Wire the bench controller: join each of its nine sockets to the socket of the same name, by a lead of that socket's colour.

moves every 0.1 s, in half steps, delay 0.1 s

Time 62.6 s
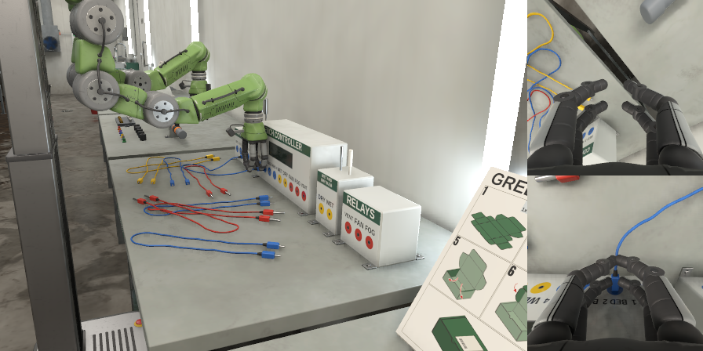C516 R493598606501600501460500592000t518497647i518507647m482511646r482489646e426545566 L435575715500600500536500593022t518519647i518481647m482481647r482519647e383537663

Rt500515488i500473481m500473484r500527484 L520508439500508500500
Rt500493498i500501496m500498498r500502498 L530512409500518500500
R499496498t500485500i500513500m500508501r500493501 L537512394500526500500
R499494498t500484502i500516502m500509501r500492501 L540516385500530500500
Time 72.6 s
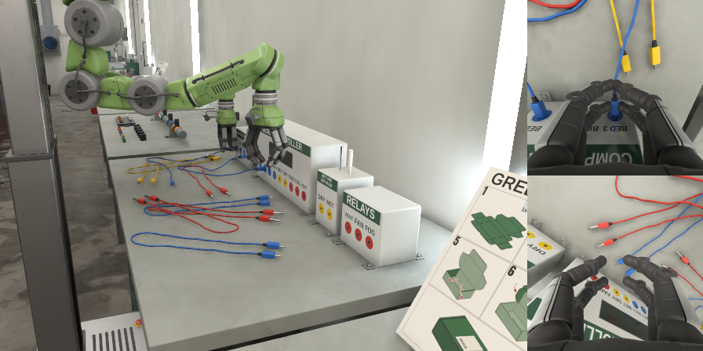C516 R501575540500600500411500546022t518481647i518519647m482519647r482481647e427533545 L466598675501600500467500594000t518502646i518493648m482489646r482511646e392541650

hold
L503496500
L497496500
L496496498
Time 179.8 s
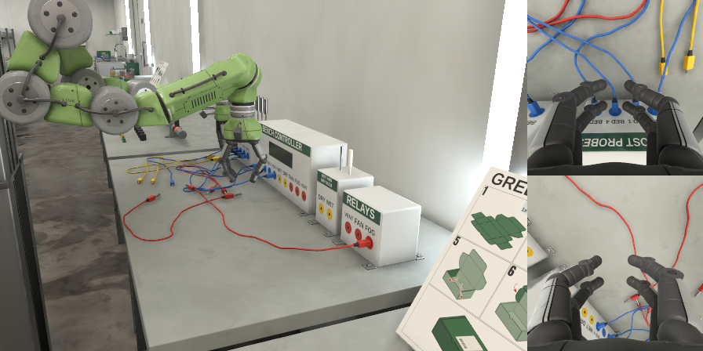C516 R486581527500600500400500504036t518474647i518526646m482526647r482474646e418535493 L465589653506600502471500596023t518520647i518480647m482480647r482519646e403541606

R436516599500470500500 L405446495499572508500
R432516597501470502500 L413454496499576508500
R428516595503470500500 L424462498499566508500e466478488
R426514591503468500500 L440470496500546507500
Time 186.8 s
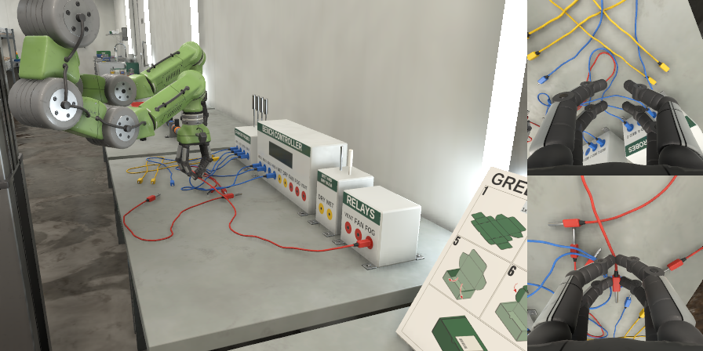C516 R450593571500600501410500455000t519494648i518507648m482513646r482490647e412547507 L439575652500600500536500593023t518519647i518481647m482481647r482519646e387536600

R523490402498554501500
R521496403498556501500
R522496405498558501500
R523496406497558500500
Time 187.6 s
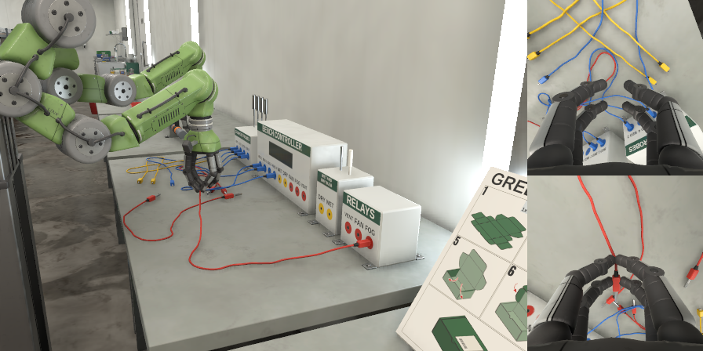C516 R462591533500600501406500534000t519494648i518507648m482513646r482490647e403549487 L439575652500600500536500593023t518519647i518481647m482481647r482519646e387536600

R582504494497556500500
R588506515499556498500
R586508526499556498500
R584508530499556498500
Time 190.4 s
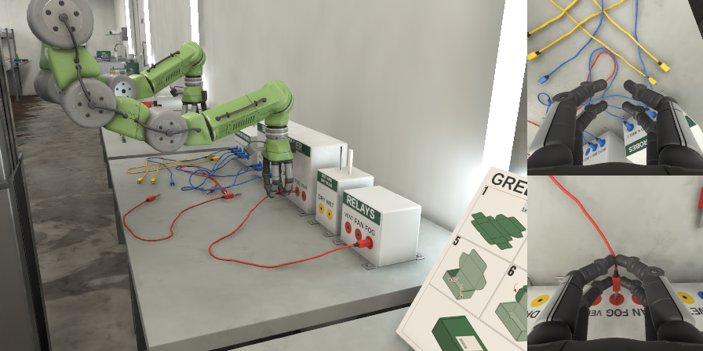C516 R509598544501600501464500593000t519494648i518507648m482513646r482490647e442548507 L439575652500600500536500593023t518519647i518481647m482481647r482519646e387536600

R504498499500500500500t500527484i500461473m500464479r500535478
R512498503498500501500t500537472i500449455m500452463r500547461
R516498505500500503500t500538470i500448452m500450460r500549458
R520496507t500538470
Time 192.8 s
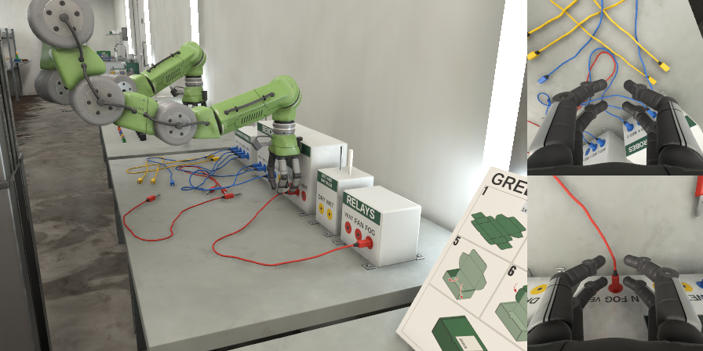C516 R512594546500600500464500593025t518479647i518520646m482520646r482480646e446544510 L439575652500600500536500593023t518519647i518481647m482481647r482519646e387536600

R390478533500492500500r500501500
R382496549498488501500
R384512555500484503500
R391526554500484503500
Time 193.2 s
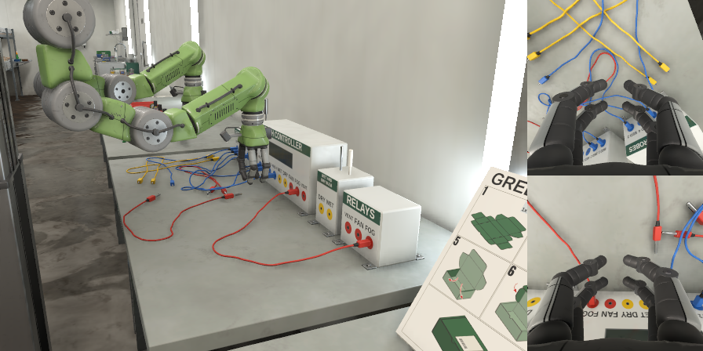C516 R490591554501600500458500591022t518481647i518519646m482519646r482481646e432548508 L439575652500600500536500593023t518519647i518481647m482481647r482519646e387536600

R401532547501486502500
R422530532501490502500
R444524518501494502500
R469514508
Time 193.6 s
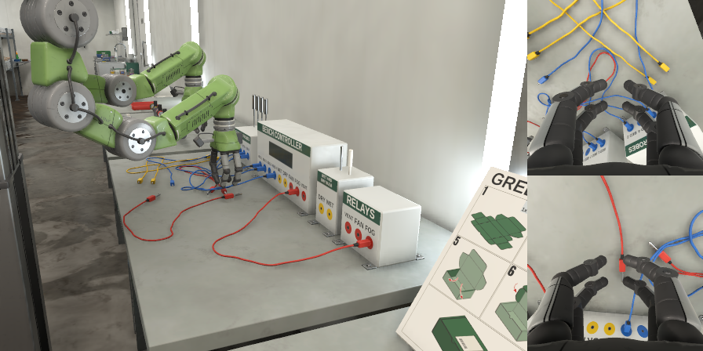C516 R472597563501600500450500587022t518481647i518519646m482519646r482481646e422553508 L439575652500600500536500593023t518519647i518481647m482481647r482519646e387536600

R487504502
hold
hold
hold
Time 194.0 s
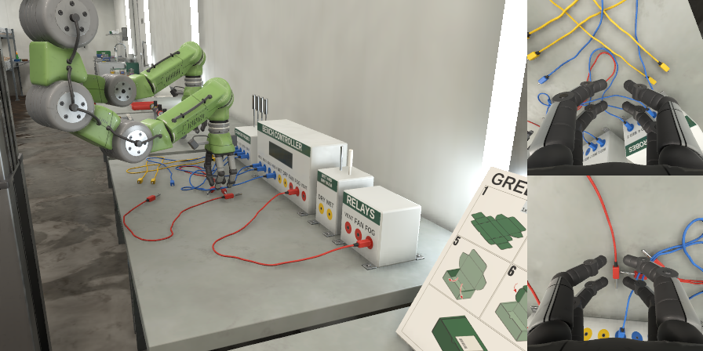C516 R469598564500600500450500587022t518481647i518519646m482519646r482481646e420555507 L439575652500600500536500593023t518519647i518481647m482481647r482519646e387536600

hold
hold
hold
R499500498
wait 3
R502520496500472500500t500501500i500499500r500501500
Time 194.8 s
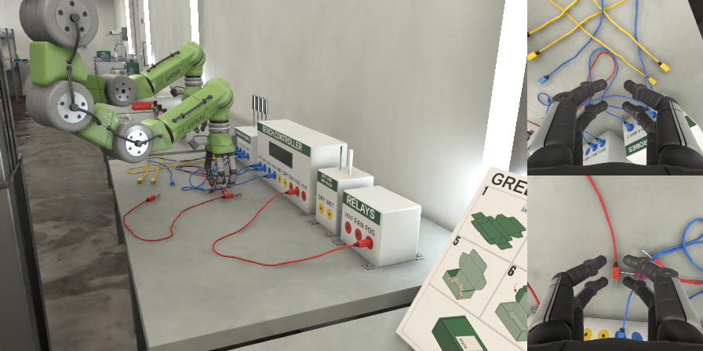C516 R469598564500600500450500587022t518481647i518519646m482519646r482481646e420555507 L439575652500600500536500593023t518519647i518481647m482481647r482519646e387536600

R505540494500450500500t500509497i500488496m500488496r500512496
R504546495500462500500t500502500i500499500m500499500r500501500
R502538496t500506498i500491497m500491497r500509497
R499522498t500497501i500504502m500504502r500496502
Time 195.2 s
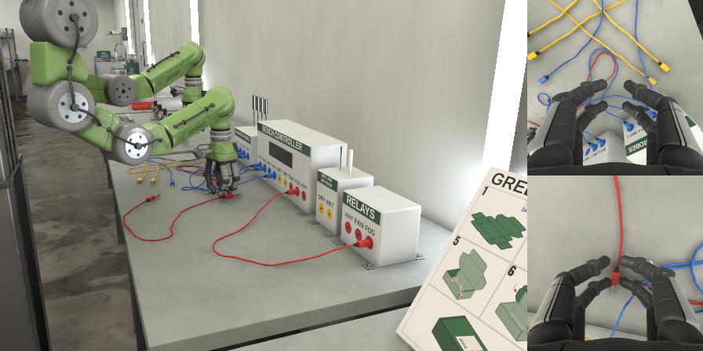C516 R470605564500600500431500572011t518486645i518513644m482513644r482487645e420556507 L439575652500600500536500593023t518519647i518481647m482481647r482519646e387536600

R499508498t500497501
Rm500504502r500496502
Ri500504502m500502501
Ri500502501r500498501
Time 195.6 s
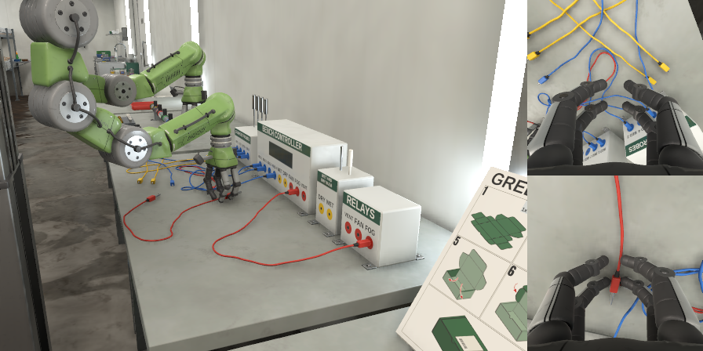C516 R470608564500600500431500572016t518484646i518516646m482516646r482484646e420558506 L439575652500600500536500593023t518519647i518481647m482481647r482519646e387536600

hold
Rt500502500i500498500m500498500r500502500
Rt500504500i500495500m500495500r500504500
R499498496t500504500r500505500
Rt500504500i500495500m500495500r500505500
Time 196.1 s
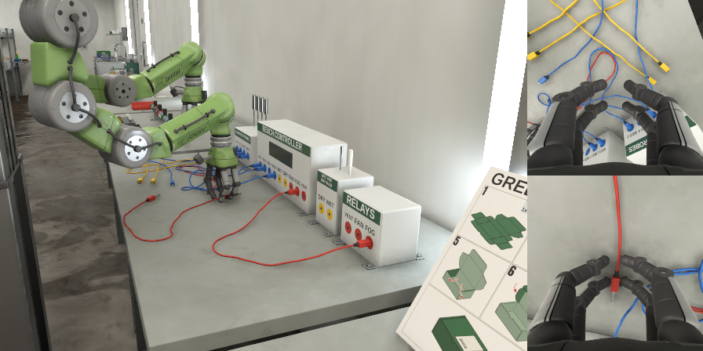C516 R470608564500600500431500572012t518486646i518514647m482514647r482486647e419558506 L439575652500600500536500593023t518519647i518481647m482481647r482519646e387536600

Rt500504500i500495500m500499500r500500499
R499498498t500504500i500495500m500500499r500499500
Rt500504501i500495500
Rt500504500i500495500
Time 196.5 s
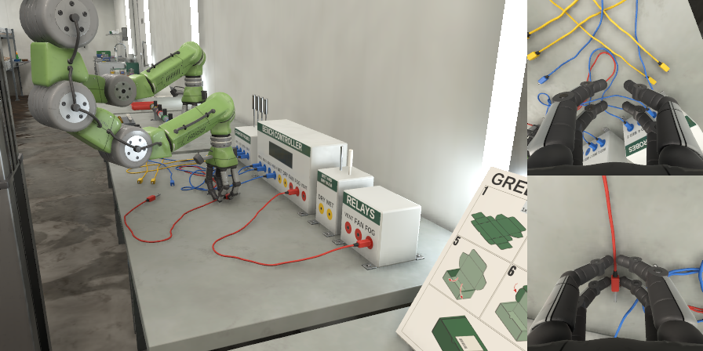C516 R470608563500600500431500572002t518491646i518509647m482514647r482486647e419558506 L439575652500600500536500593023t518519647i518481647m482481647r482519646e387536600

Rt500505500i500494500
Rt500506499i500493499m500501500
Rt500507499i500492498
R499498498t500507496i500489495m500493498r500508497
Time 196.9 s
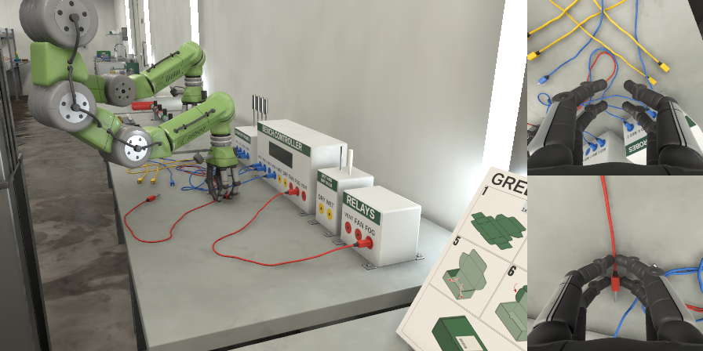C516 R470608564500600500431500572000t518492648i518507649m482514646r482486647e420557506 L439575652500600500536500593023t518519647i518481647m482481647r482519646e387536600

R499492496t500515492i500478488m500481493r500520492
R500468490t500522487i500468480m500472486r500528485
R501444477t500524487i500467479m500472485r500529484
R503434446500504500500
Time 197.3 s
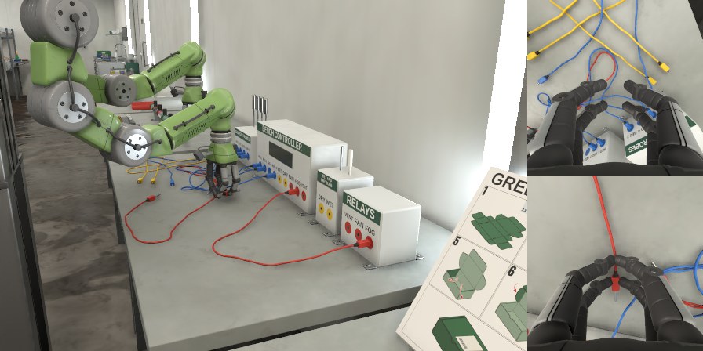C516 R470603562500600500431500572000t518495647i518505647m482512646r482489646e419557506 L439575652500600500536500593023t518519647i518481647m482481647r482519646e387536600

R505438415500508500500t500521488
R507462391500512500500
R511488379498514501500
R518502375498512501500
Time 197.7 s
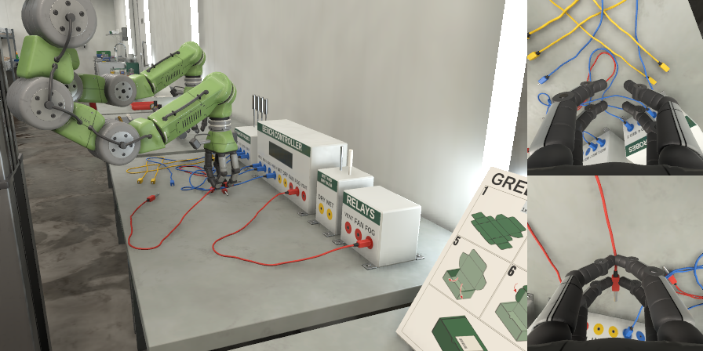C516 R471593544500600501436499576000t518495647i518505647m482512646r482489646e416553498 L439575652500600500536500593023t518519647i518481647m482481647r482519646e387536600

R526504380497512500500
R532504380497514500500
R538502383497514500500e492492479
R544502384497512500500e505490484
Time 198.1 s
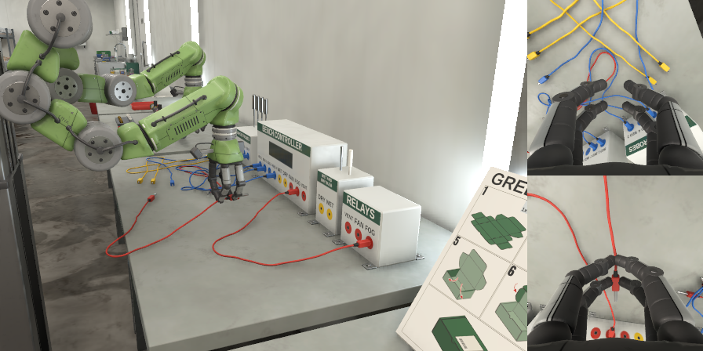C516 R477594519500600501443499582000t518495647i518505647m482512646r482489646e410554489 L439575652500600500536500593023t518519647i518481647m482481647r482519646e387536600

R551500386497512500500e519490489
R563500392498514501500e540492491
R577498402499514498500e561492492
R589498415499514498500e579490490
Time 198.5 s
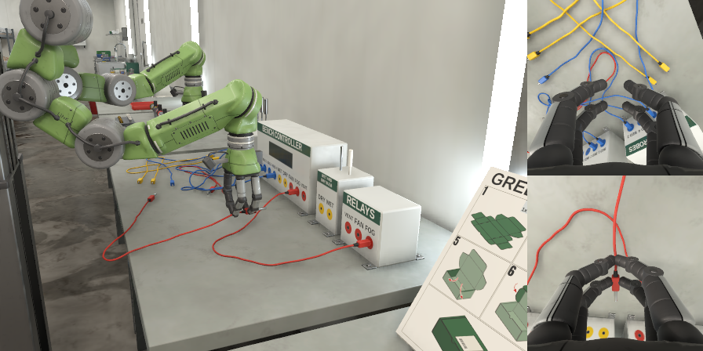C516 R489594496499600501451499587000t518495647i518505647m482512646r482489646e414551486 L439575652500600500536500593023t518519647i518481647m482481647r482519646e387535600

R600498427499512498500e592484487
R606498438499512498500
R609500446499512498500
R605508463499512498500
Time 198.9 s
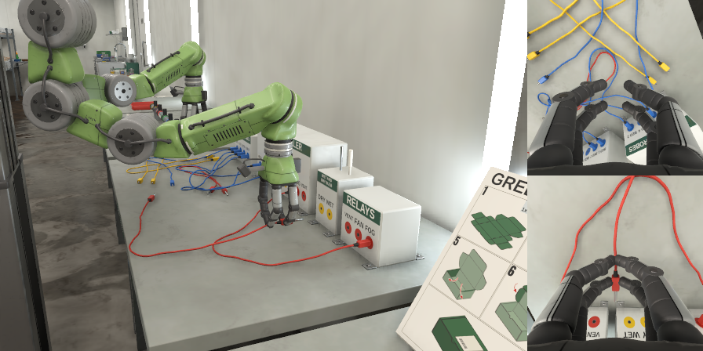C516 R510594482499600501459499591000t518495647i518505647m482512646r482489646e433548484 L439575652500600500536500593023t518519647i518481647m482481647r482519646e387536600

R594514483498510497500
R570516501
R546514509
R523508508
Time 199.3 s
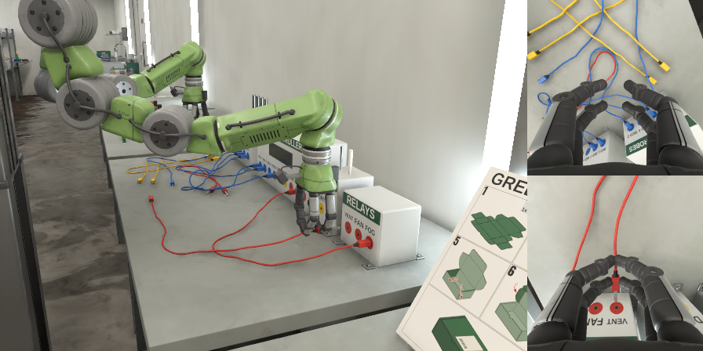C516 R528597479499600500464499593000t518495647i518505647m482512646r482489646e451543482 L439575652500600500536500593023t518519647i518481647m482481647r482519646e387536600

R508502504
hold
hold
hold
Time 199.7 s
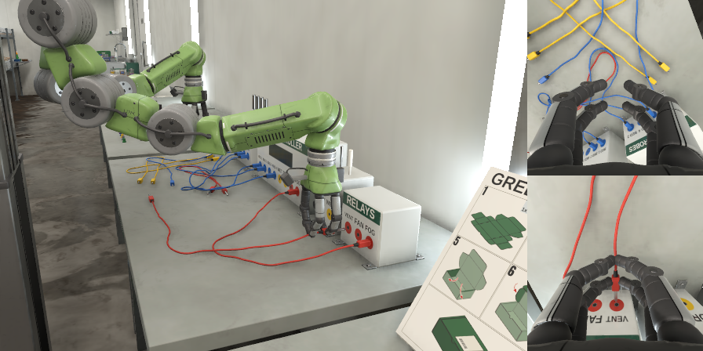C516 R530598480500600500464500593000t518495647i518505647m482512646r482489646e453543482 L439575652500600500536500593023t518519647i518481647m482481647r482519646e387536599

hold
hold
R498498501
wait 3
R500498503502500499500
R502496506502500496500
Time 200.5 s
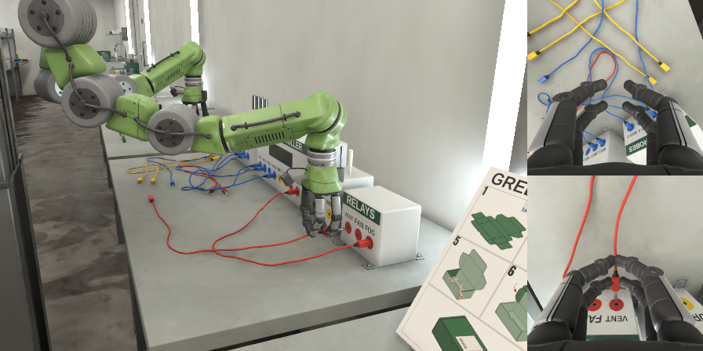C516 R530598480500600500464500593000t518495647i518505647m482512646r482489646e453543482 L439575652500600500536500593023t518519647i518481647m482481647r482519646e387536600

R504496505
R504498505
R508498504
R510498503
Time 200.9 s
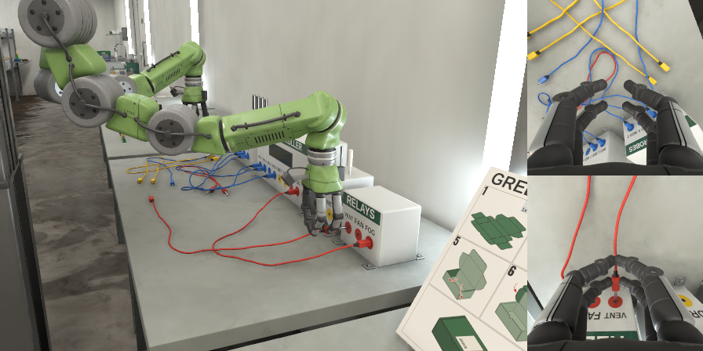C516 R532598481502600501464500593000t518495647i518505647m482512646r482489646e453543483 L439575652500600500536500593023t518519647i518481647m482481647r482519646e387536600

hold
R500498500
hold
hold
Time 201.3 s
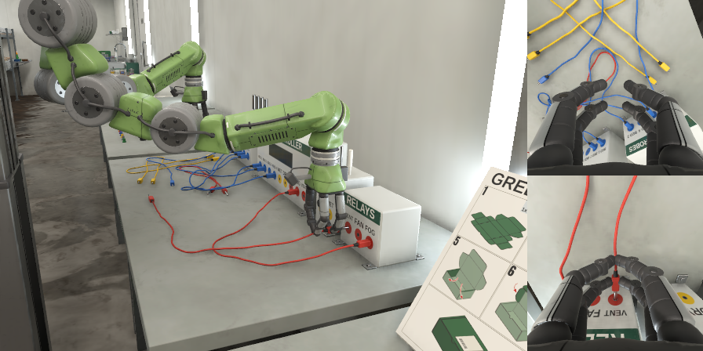C516 R533598481502600501464500593000t518495647i518505647m482512646r482489646e455542483 L439575652500600500536500593023t518519647i518481647m482481647r482519646e387536600

R504498502t500530480i500458467m500461474r500539473
R512498506t500536472i500451455m500453463r500547462
R518498507i500450454m500453462r500547461
R520498507t500536472
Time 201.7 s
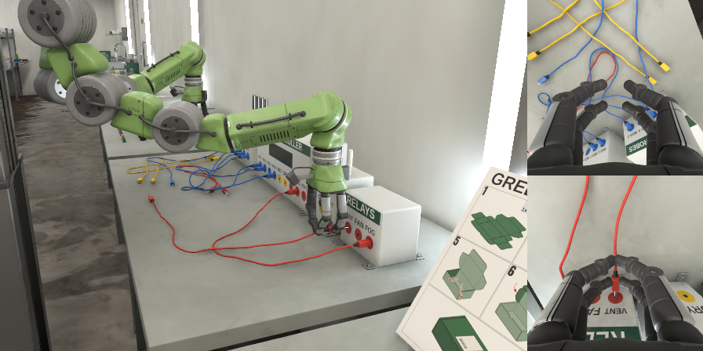C516 R534598482502600501464500593000t518495646i518505647m482511646r482489646e456542483 L439575652500600500536500593023t518519647i518481647m482481647r482519646e387536600

R519498509
R519496509
R521496509
R527496510
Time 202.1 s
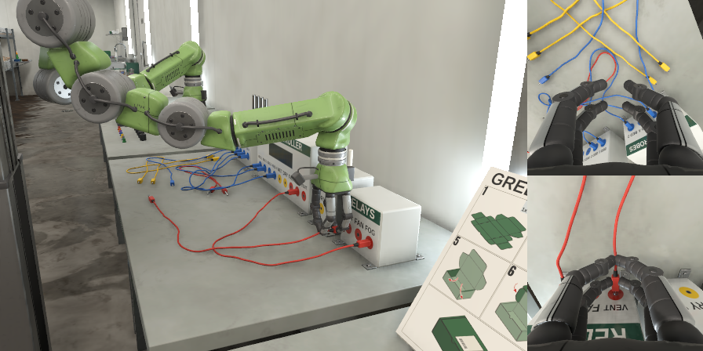C516 R537598483501600501465500594000t519496646i518505647m482511645r482489646e460539483 L439575652500600500536500593023t518519647i518481647m482481647r482519646e387536600

R523496511
hold
R504496502
R497496500
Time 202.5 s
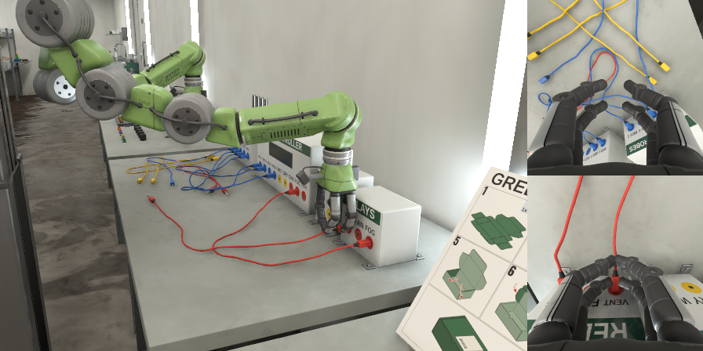C516 R539598484501600501465500594000t519496646i518505647m482511645r482489646e462538484 L439575652500600500536500593023t518519647i518481647m482481647r482519646e387536600

R496496501
hold
hold
hold
